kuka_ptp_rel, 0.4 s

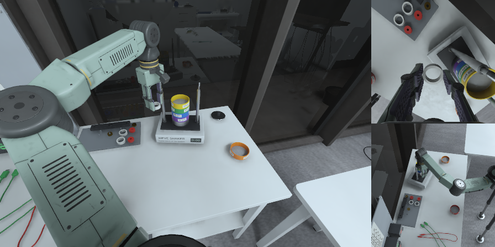R joints -42 111 86 80 69 98 102, 789 -9 986, -1 0 -100, 61 -79 -1, 38. Torso joints 618. Base. Head -12 42. Camera 238 -17 1354, 73 -15 -67, -21 -98 0

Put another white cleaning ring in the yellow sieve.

PTP_REL {A1 13.38, A2 0.58, A3 2.22, A4 -11.16, A5 0.56, A6 1.97, A7 -2.13}
GRIP(28.2)
